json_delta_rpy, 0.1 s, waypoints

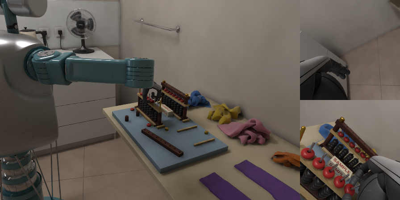R 511 -352 911, 0 1 -100, 91 -41 0, 10, tips 17 30 107, 18 64 108, 7 45 63. L 317 345 825, -14 -1 -99, -99 0 14, 96, tips 15 12 123, 21 -106 124, 4 -106 125. Base. Camera -330 -959 1385, 74 54 -40, 61 -79 4

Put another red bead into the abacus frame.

{"right": {"position": {"x": 0.0, "y": 0.0, "z": -0.2}, "rotation": {"roll": -0.2, "pitch": 0.0, "yaw": -0.8}, "grip": 0.11, "thumb": {"thumb_x": 0.0, "thumb_y": -1.4, "thumb_z": -0.3}, "index": {"index_x": 0.1, "index_y": 0.4, "index_z": -0.3}, "middle": {"middle_x": 0.0, "middle_y": 0.0, "middle_z": -0.1}}, "left": {"position": {"x": 0.2, "y": 0.1, "z": 0.2}}, "base": {"forward": -0.1, "left": -0.4, "turn_left": 0.0}}
